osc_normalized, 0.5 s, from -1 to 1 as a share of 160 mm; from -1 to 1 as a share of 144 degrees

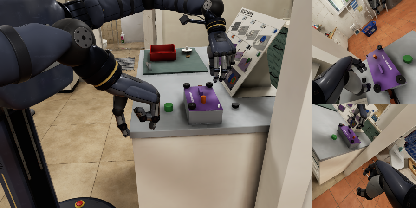R 452 -107 1007, 0 0 -100, 69 72 0, 27, tips 15 17 124, 15 75 125, 6 43 74, -10 41 66, -21 39 59. L 549 286 991, 1 1 -100, -46 89 0, 40, tips 15 -19 124, 24 -74 126, 6 -75 125, -10 -41 66, -21 -39 60. Base. Camera 655 -510 1286, -33 83 -45, 93 35 -4

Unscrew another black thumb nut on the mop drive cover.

[0.000, 0.000, 0.000, 0.000, 0.000, 0.000, 0.45, 0.000, 0.000, 0.000, 0.000, 0.000, 0.000, 0.000, 0.000, 0.000, 0.000, 0.000, 0.000, 0.000, 0.000, 0.000, -0.548, 0.016, -0.062, -0.002, -0.001, -0.207, 0.16, 0.000, 0.000, 0.000, 0.000, 0.000, 0.000, 0.000, 0.000, 0.000, 0.000, 0.000, 0.000, 0.000, 0.000, 0.000, 0.000, 0.000, 0.000]
